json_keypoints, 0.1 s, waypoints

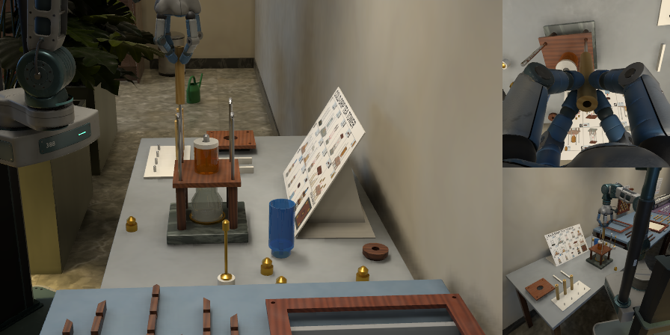R 500 105 1134, 0 0 -100, 27 96 0, 15, tips 0 -16 156, 17 0 157, 0 17 157, -16 0 157. Base. Camera 1479 -1173 1459, -49 80 -35, 85 52 0
{"arm": {"points": [500.0, 104.7, 1253.7, 495.5, 88.1, 1133.7, 504.7, 121.6, 1133.8], "thumb": [0.0, -16.5, 156.2], "index": [17.3, 0.0, 156.8], "middle": [0.0, 17.3, 156.9], "ring": [-16.4, 0.0, 157.1]}, "base": [0.0, 0.0, 0.000]}

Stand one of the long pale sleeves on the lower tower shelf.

{"arm": {"points": [500.0, 104.6, 1247.7, 497.4, 95.1, 1127.7, 502.7, 114.5, 1127.8], "thumb": [0.0, -5.9, 150.9], "index": [-0.7, -2.0, 146.8], "middle": [0.0, -1.6, 146.9], "ring": [2.6, -2.0, 146.1]}}
